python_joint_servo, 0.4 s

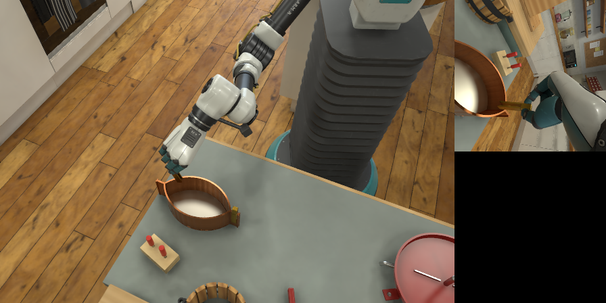R joints 26 37 85 2 -71 3, 526 -587 162, -5 -50 -86, 96 -27 10, 2, tips 16 34 124, 18 56 126, 6 45 63, -10 43 56, -22 42 51. Torso joints 352. Base. Camera 1031 -434 940, -58 -2 -81, -4 100 0
arm.servo_j([0.456, 0.654, 1.477, 0.029, -1.241, 0.060])
arm.gripper.move(0.002)
arm.move_thumb(0.016, 0.034, 0.124)
arm.move_index(0.018, 0.056, 0.126)
arm.move_middle(0.006, 0.045, 0.063)
arm.move_ring(-0.010, 0.043, 0.056)
arm.move_little(-0.022, 0.042, 0.051)
torso.move(0.352)
base.move(0.000, 0.000, 0.000)

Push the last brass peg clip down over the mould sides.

arm.servo_j([0.553, 0.535, 1.215, -0.394, -1.152, 0.027])
arm.gripper.move(0.000)
arm.move_thumb(0.017, 0.047, 0.120)
arm.move_index(0.019, 0.042, 0.120)
arm.move_ring(-0.011, 0.043, 0.056)
arm.move_little(-0.021, 0.042, 0.051)
